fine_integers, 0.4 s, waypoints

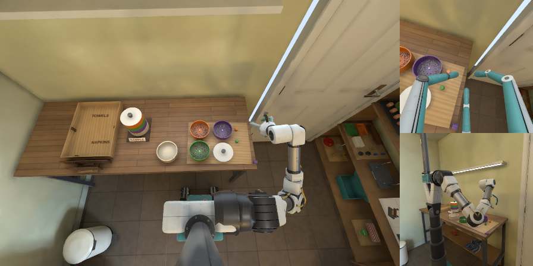R 500 -373 257, 59 -3 -80, -21 -97 -12, 46, tips 0 -29 200, 26 15 200, -26 15 200. Base. Camera 33 -11 1165, 41 0 -91, -1 -100 0
50017,-37295,25656,-29172,3732,-9689,4648,0,-2917,19982,2602,1493,19985,-2576,1488,19985,0,0,0

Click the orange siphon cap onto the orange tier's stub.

53267,-34555,22239,-29555,7518,-6122,2640,0,-2535,19964,2279,1268,19982,-2256,1265,19982,7,-1,1
